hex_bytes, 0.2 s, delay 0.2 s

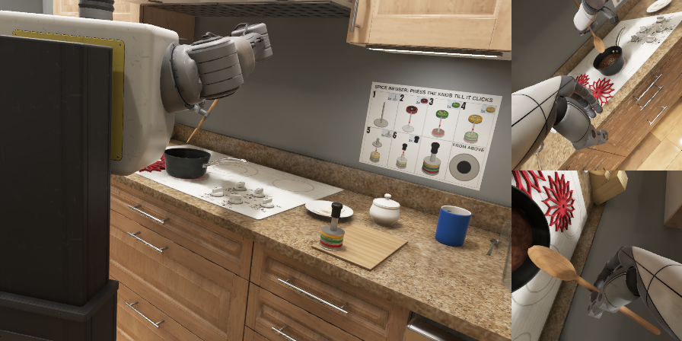R -161 196 1532, 82 50 29, -34 0 94, 0, tips 18 39 122, 19 61 124, 7 49 68, -11 47 60. L -595 217 1385, 0 100 0, -82 0 -57, 32, tips 15 -27 134, 25 -75 135, 7 -75 135, -12 -75 132. Base. Camera 424, 3 25 97, 99 -10 0

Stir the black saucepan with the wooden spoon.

85980581A800800800FFF8008008008008008008008008008008008007FD803801800800800B14800800800800800800800800800800800800800800800
